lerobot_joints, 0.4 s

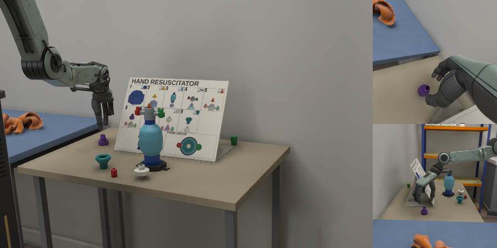R joints -7 17 67 16 -49 -27, 664 130 850, 0 -1 -100, 89 46 0, 56, tips 20 19 148, 31 93 150, 8 94 150, -14 49 80. Torso joints 822. Base. Camera -890 -992 1328, 87 42 -25, 42 -91 -4
{"j1.pos": -6.9, "j2.pos": 16.5, "j3.pos": 66.7, "j4.pos": 15.6, "j5.pos": -49.0, "j6.pos": -27.1, "grip.pos": 48, "thumb_x.pos": 19.9, "thumb_y.pos": 18.6, "thumb_z.pos": 148.5, "index_x.pos": 30.7, "index_y.pos": 93.2, "index_z.pos": 150.2, "middle_x.pos": 7.8, "middle_y.pos": 93.7, "middle_z.pos": 149.7, "ring_x.pos": -13.5, "ring_y.pos": 48.7, "ring_z.pos": 79.9, "t1.pos": 822.3, "forward.pos": 0.0, "left.pos": 0.0, "turn_left.pos": 0.0}

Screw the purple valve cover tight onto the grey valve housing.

{"j1.pos": -6.2, "j2.pos": 18.0, "j3.pos": 62.6, "j4.pos": 19.4, "j5.pos": -47.5, "j6.pos": -32.9, "grip.pos": 48, "thumb_x.pos": 19.9, "thumb_y.pos": 18.5, "thumb_z.pos": 148.4, "index_x.pos": 30.8, "index_y.pos": 93.8, "index_z.pos": 149.4, "middle_x.pos": 7.7, "middle_y.pos": 93.8, "middle_z.pos": 149.6, "ring_x.pos": -12.8, "ring_y.pos": 48.7, "ring_z.pos": 79.4, "t1.pos": 822.3, "forward.pos": 0.0, "left.pos": 0.0, "turn_left.pos": 0.0}
